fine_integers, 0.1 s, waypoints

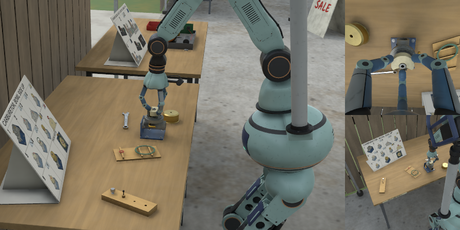R 414 2 113, 3 -2 -100, 50 87 -1, 40, tips 0 -31 146, 28 15 146, -19 11 144. Base. Camera 198 1832 852, 7 -92 -38, -99 -9 4
41381,218,11261,7975,30070,-228,4020,0,-3087,14633,2800,1456,14645,-1904,1079,14356,0,0,0

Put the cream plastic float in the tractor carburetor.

41580,237,11461,7773,30041,-226,2548,0,-2381,14428,1980,1198,14423,-1915,1099,14357,2,7,6
